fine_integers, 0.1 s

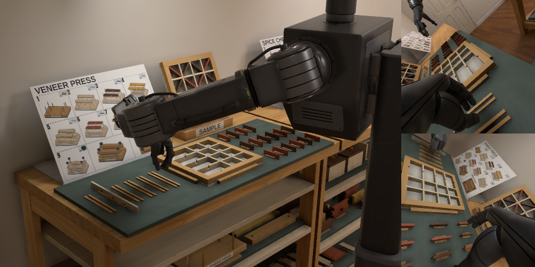R 379 -413 163, 0 0 -100, 87 50 0, 81, tips 13 -11 103, 20 89 104, 5 90 105, -9 33 56, -18 32 50. L 507 47 75, -1 3 -100, 26 96 3, 12, tips 13 -27 105, 20 -52 105, 5 -51 105, -8 -34 56, -18 -33 50. Base. Camera -320 1216 705, 48 -80 -35, -86 -51 0
37880,-41321,16299,15722,27179,59,8060,1266,-1059,10322,1973,8897,10428,545,8961,10528,-854,3344,5564,-1787,3243,5015,50739,4749,7538,-4132,-31014,-427,1191,1279,-2702,10477,1973,-5166,10538,521,-5141,10498,-826,-3423,5560,-1810,-3321,4970,0,0,0

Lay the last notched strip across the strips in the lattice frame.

37899,-41305,16308,15722,27176,52,8060,1252,-1034,10329,1925,8900,10427,547,8962,10528,-858,3358,5610,-1745,3244,5019,52473,11246,7110,-4107,-31007,-314,1203,1292,-2650,10456,1976,-5172,10537,452,-5131,10516,-828,-3429,5520,-1795,-3320,4965,-3,-8,-2
